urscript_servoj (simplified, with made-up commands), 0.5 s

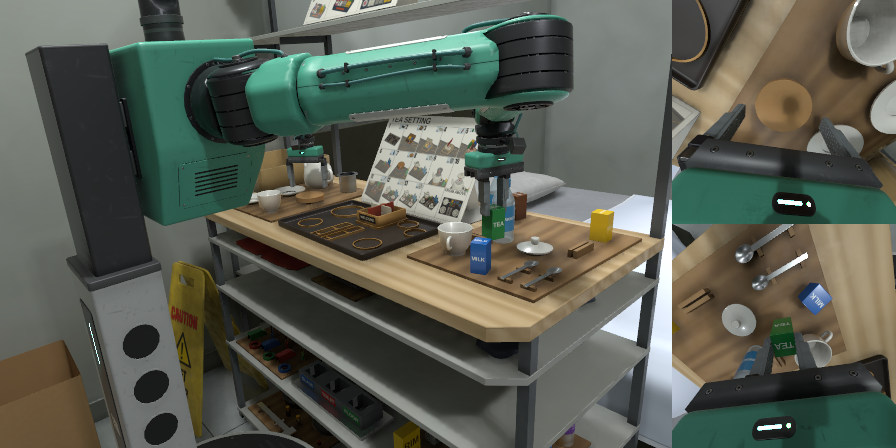R joints 100 64 -111 107 90 -77 -28, 545 -370 122, 0 0 -100, -95 33 0, 30. L joints 74 58 -85 98 -99 83 -113, 589 361 71, 0 0 -100, -45 89 0, 110. Torso joints 688. Base. Camera -306 -942 427, 58 76 -30, 78 -63 -8
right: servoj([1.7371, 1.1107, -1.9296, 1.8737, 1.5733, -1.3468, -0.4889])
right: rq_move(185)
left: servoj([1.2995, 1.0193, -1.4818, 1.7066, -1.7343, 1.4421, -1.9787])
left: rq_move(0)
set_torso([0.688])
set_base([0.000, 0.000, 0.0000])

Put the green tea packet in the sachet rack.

right: servoj([1.7926, 0.9252, -1.8624, 1.9179, 1.6533, -1.4179, 0.0631])
right: rq_move(255)
left: servoj([1.2982, 1.0192, -1.4823, 1.7060, -1.7353, 1.4403, -1.9788])
set_torso([0.689])
set_base([0.000, 0.000, -0.0001])
